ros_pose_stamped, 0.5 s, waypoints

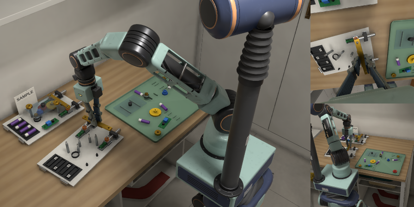R 513 151 103, -8 -2 -100, 15 -99 1, 16. Base. Camera -357 794 1068, 50 -58 -64, -75 -66 0
pose: {position: {x: 0.5126, y: 0.1509, z: 0.1030}, orientation: {x: 0.996, y: 0.076, z: -0.040, w: 0.009}}
gripper: {position: 0.0163}
base: {forward: 0.0000, left: 0.0000, turn_left: 0.000}

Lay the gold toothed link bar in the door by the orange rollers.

pose: {position: {x: 0.5147, y: 0.1607, z: 0.0830}, orientation: {x: 0.997, y: 0.068, z: -0.038, w: 0.005}}
gripper: {position: 0.0088}
base: {forward: -0.0005, left: 0.0000, turn_left: 0.000}
